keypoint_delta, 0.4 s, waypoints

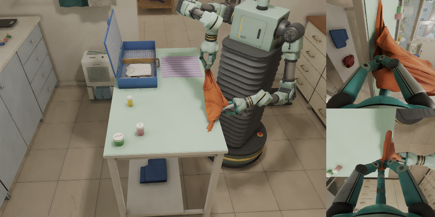R 231 752 1197, -2 100 -4, 89 0 -46, 1, tips 0 -5 147, 7 7 148, -8 6 149. L 311 987 1090, -94 32 -11, -23 -83 -51, 18, tips 0 -10 141, -18 -6 138, -10 20 143. Base. Camera 1855, 0 66 75, 100 1 0

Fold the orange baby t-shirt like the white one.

R502496504457500522543500478t500532476i464476464m538476461 L509499513490469488506527524t500482483i486524476m545500465 B500500500
